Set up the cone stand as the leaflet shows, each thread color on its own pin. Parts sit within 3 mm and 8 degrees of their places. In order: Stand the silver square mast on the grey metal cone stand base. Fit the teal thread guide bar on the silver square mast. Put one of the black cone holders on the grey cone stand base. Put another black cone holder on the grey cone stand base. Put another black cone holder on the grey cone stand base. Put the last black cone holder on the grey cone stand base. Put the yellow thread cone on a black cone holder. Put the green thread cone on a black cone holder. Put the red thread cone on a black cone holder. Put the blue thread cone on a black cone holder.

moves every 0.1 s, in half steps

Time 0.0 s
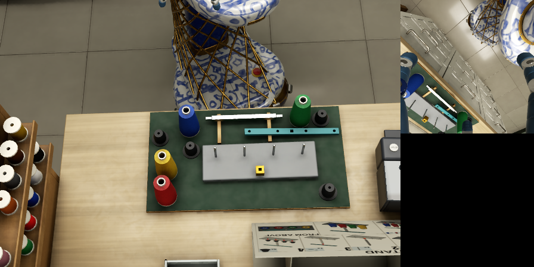C564 R471805496499600499592501540142t500418647i571541647m429541647e491741575

hold
B502501498
B508502492
B516503484
B524505476
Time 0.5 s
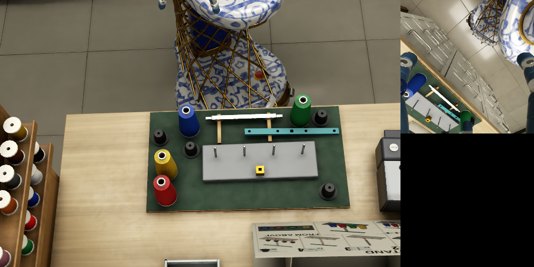C564 R471805493499600499593501536142t500418647i571541647m429541647e493741572

B531507468
B537508463
B541508459
B545508455
B546509453
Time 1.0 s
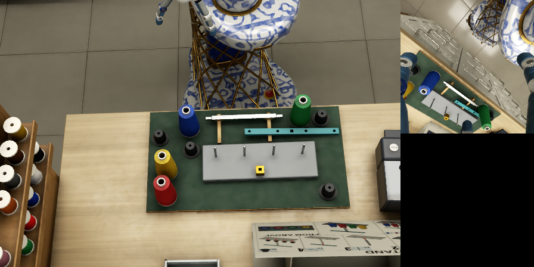C564 R470805477499600500598501522142t500418647i571541647m429541647e504741553

B545509454
B545509455
B542508458
B537507463
B532507468
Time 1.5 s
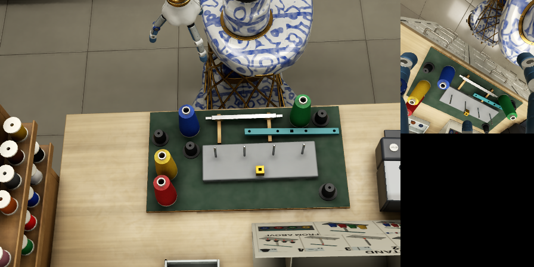C564 R467805461499600500600501506142t500418647i571541647m429541647e512741530

B525505475
B518504482
B508502492
hold
hold
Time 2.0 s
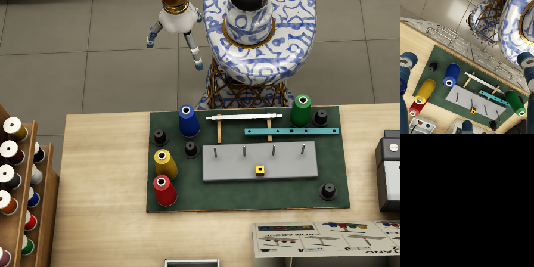C564 R466804457499600500600501502142t500418647i571541647m429541647e514741522

hold
hold
hold
hold
hold
R506506496500510500500t500503500i497499500m503498500
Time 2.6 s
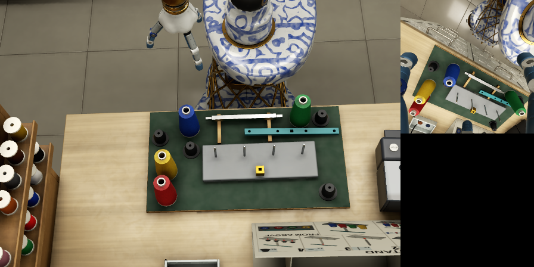C564 R466805457499600500600501502142t500418647i571541647m429541647e514741522

R516516492498522502500t500509500i493496500m507496500
R531532483496536504500t500512500i490494500m510494500
R545546475496550504500t500510500i491494500m509495500
R559558470496558504500t500507500i491495500m509495500
R567566466494564506500t500505500i491495500m509495500
